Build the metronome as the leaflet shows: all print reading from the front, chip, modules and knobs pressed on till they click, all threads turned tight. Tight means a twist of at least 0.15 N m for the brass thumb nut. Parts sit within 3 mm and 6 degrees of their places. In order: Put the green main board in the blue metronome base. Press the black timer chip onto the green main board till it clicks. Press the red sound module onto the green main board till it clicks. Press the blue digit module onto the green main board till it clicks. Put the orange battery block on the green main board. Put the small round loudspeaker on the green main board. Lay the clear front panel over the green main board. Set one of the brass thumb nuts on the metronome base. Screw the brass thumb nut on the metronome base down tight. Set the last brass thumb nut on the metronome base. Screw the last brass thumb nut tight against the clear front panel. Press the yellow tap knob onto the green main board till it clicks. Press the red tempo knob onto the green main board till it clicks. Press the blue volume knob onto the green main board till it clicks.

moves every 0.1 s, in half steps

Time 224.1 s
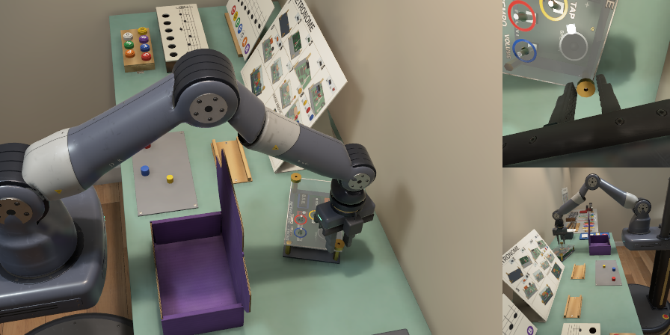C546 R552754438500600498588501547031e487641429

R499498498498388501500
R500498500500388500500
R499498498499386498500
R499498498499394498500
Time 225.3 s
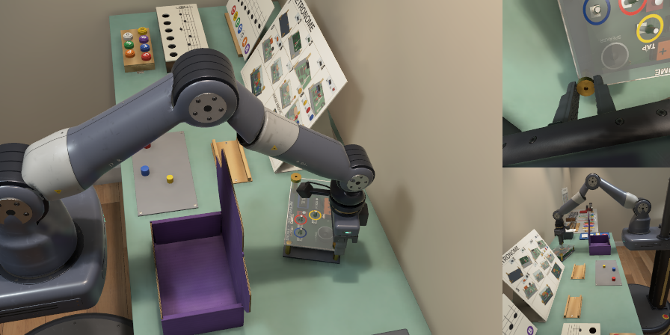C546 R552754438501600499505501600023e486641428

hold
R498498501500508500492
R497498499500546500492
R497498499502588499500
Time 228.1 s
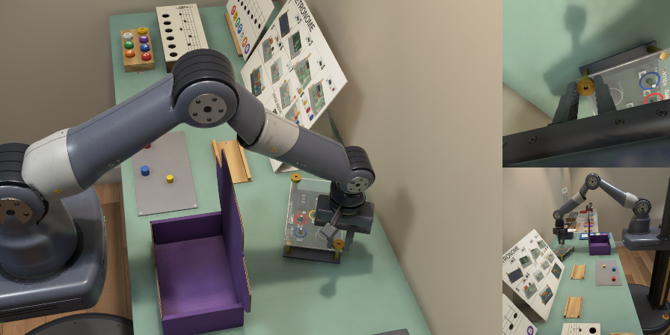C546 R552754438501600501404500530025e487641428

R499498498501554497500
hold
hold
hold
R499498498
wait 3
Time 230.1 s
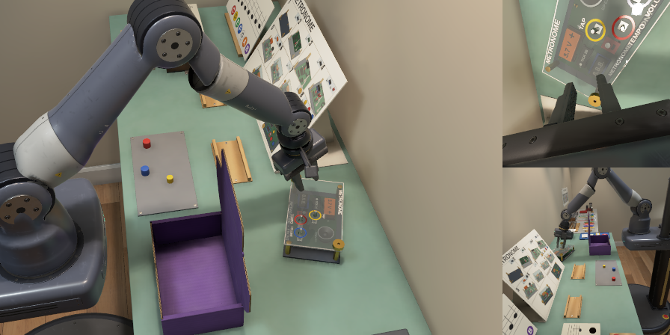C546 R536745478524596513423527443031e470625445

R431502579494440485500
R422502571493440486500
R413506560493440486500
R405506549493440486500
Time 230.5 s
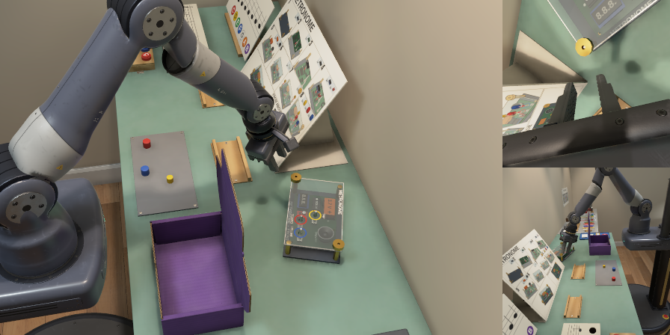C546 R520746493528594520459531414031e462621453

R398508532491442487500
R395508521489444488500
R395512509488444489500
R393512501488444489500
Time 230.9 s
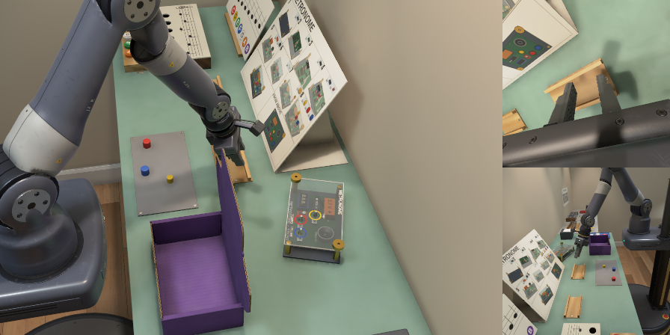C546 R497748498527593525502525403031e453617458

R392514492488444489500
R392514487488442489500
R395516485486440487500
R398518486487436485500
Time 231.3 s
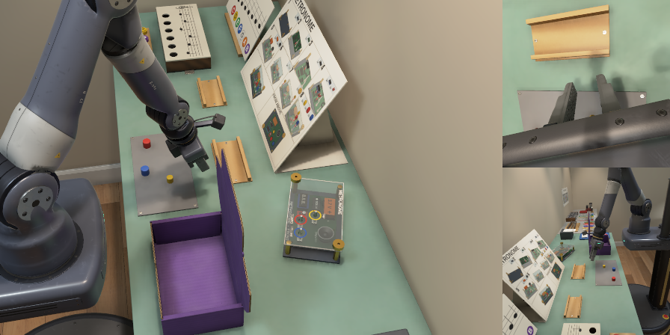C546 R475751495524593527546514412031e446615461

R411518491489434481500
R429520496491438480500
R457522498494454485500
R480522499497472492500
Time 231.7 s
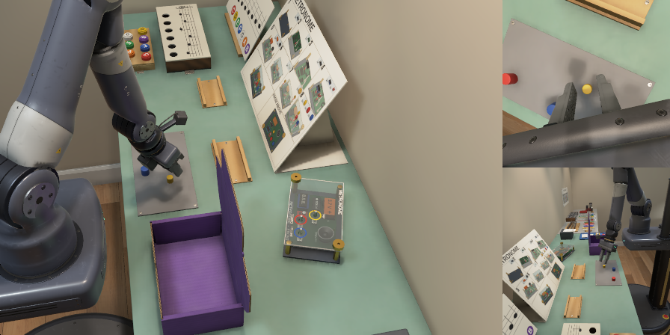C546 R460756494523592531580500440031e442617468

R494514499499488496500
hold
R499498498
hold
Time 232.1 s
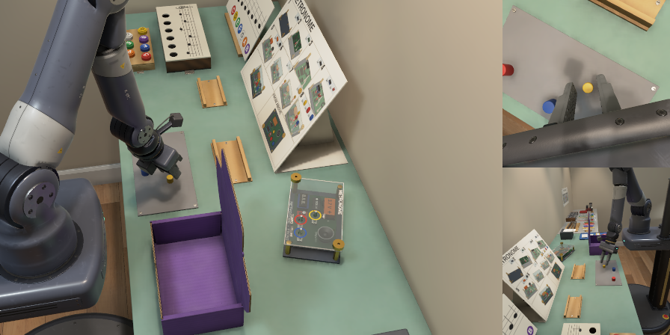C546 R459758494524592532583498444031e442619470

R499500498
R500508500501500504500
R501516502499498506500
R502522499498498504500
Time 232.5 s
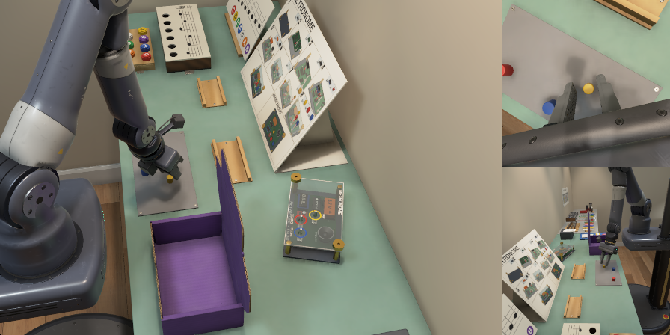C546 R459760494521592532583500444031e444620471

R501522497499500503500
R501514497
hold
hold
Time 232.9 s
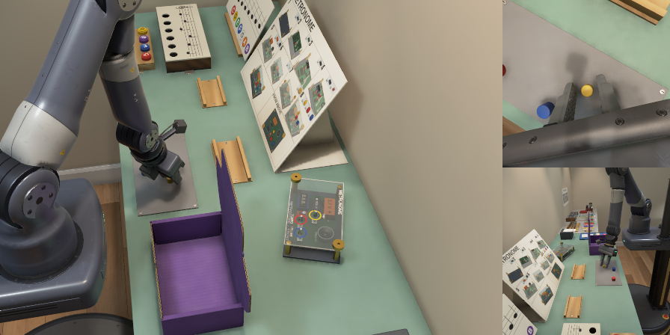C546 R459763494520593532583501444031e446623473

R499498498500500500469
hold
hold
hold
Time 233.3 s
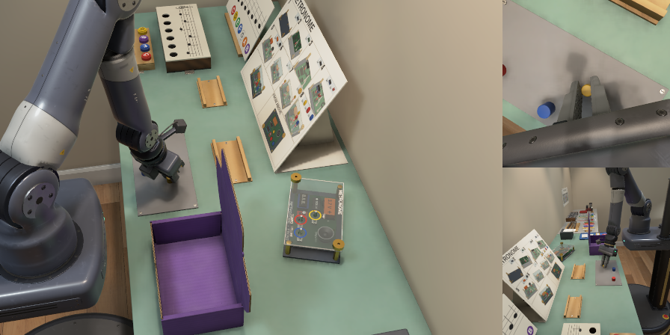C546 R459763494520593532583501444015e446623473

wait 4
R502500496
hold
hold
hold
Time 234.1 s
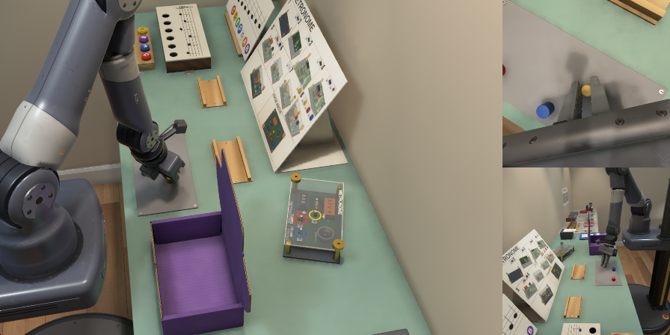C546 R459763494520593532583501444015e446623472

R508482497500504500500
R520464501500508500500
R544454511500514500500
R568452524501518502500
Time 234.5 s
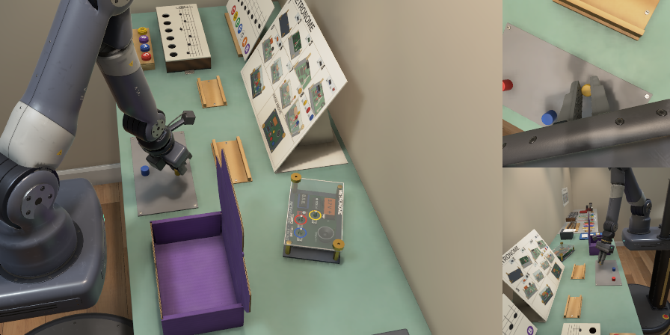C546 R466756496522593530579501438015e444618467

R585458531501518502500
R593464533500516500500
R595470532500514500500
R599472527502514499500
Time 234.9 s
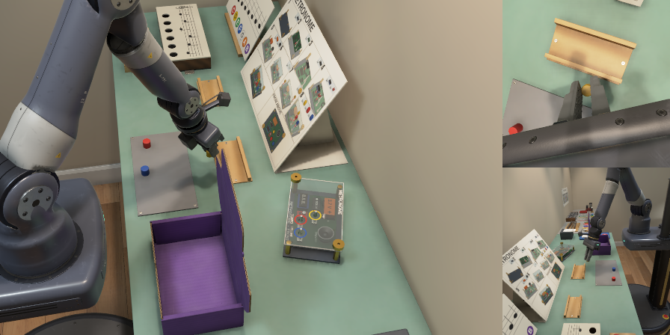C546 R485749504525593528571502429015e447616462

R599478519501514497500
R600478511499516498500
R601480498499516498500
R600482482502516499500
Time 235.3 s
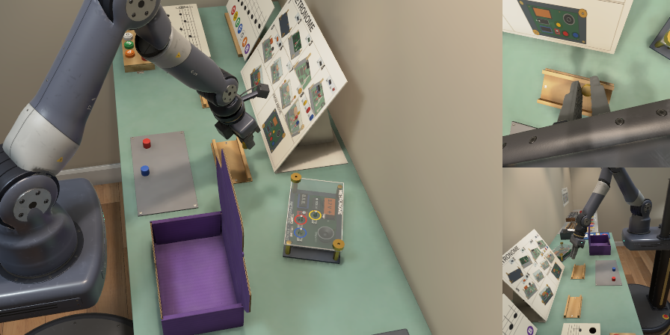C546 R507745506528593524562501422015e454619460

R594486464502516499500
R586488448500516500500
R577490432499516498500
R566492420499516498500
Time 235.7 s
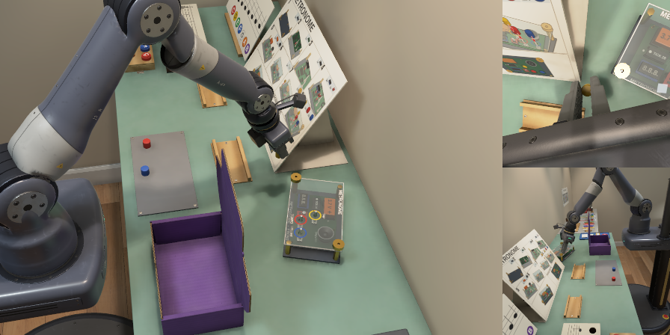C546 R526743495531593521552501415015e462621454

R556496413500516500500
R550498407500514500500
R545500406499514498500
R539500405499516498500
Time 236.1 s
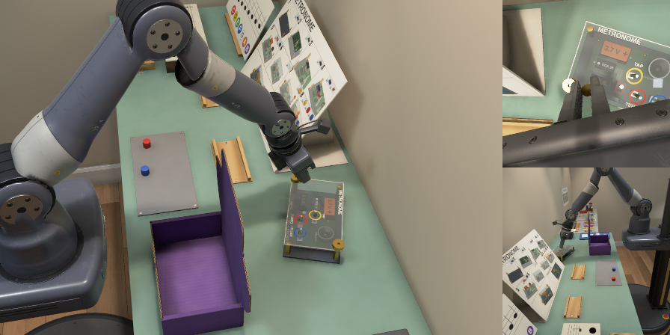C546 R537743475533593517543501410015e467622444

R537504406500520500500
R535508413500520500500
R525514444500516500500
R513518474500510500500
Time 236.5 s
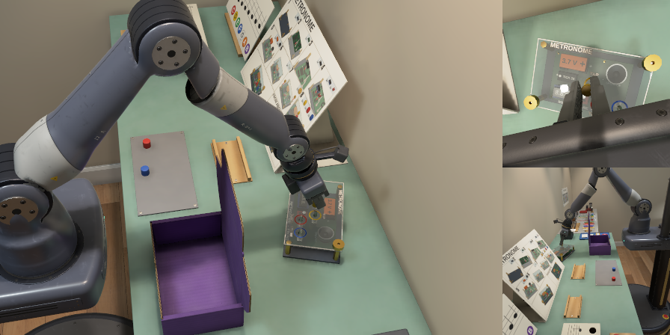C546 R543745461535593513531502405015e472623437

R506512491500506500500
R501504497
hold
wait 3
R497496499
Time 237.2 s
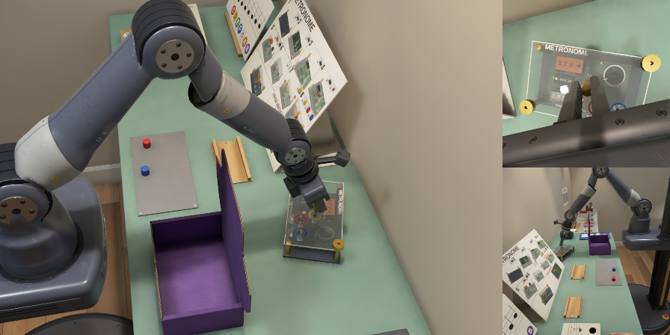C546 R544747460535593512529502404015e473625437

hold
R497498499
hold
hold
R497508499
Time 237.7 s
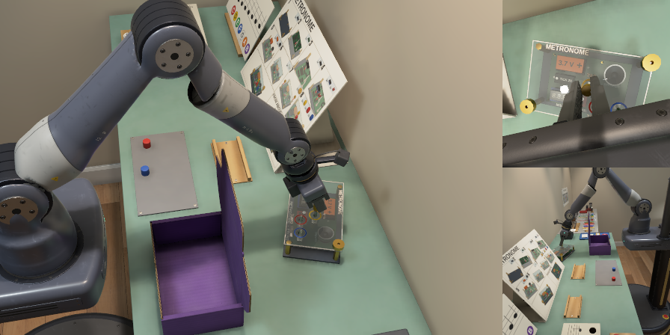C546 R544747460535593512529502404015e473624437

R497518499499500498500
R497520499
R497516499
hold
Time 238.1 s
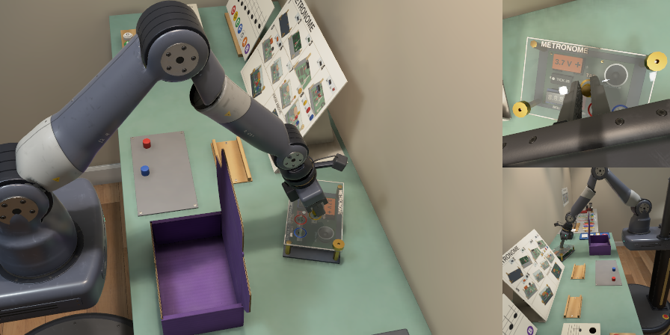C546 R543751460536593512529501404015e475627438

hold
hold
R499506498
R500514500
R500516500
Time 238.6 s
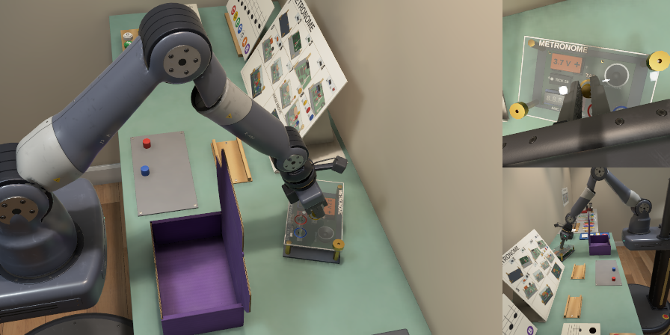C546 R544752460536593512529501404015e476628438

R501518502
R503524501
R504530502
R504532502
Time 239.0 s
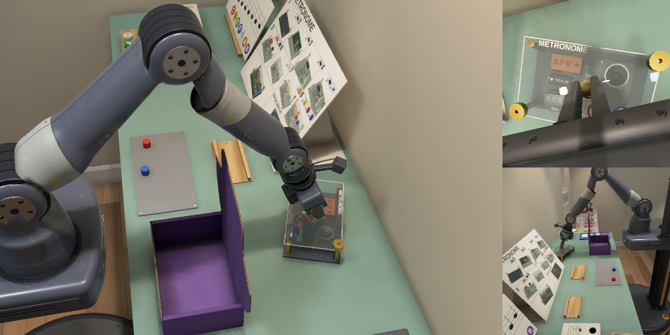C546 R544752460536592512529501404015e476628438

hold
hold
R503528501
R500516500
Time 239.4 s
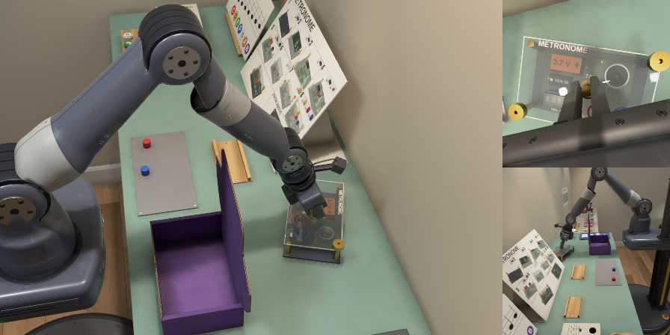C546 R544752460537592512529501404015e476629438

R497504499
R497496499
R497492499
R497490499
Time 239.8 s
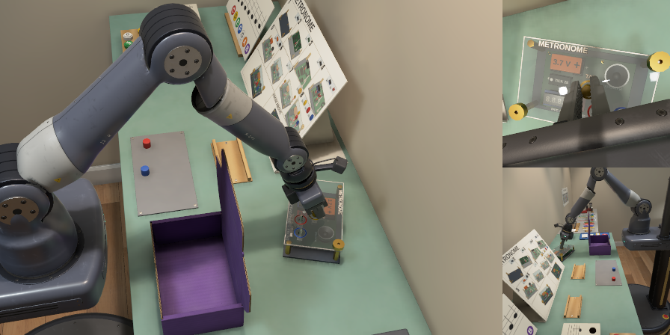C546 R544752460536593512529501404014e476628438

hold
hold
hold
R497500499
R497502499
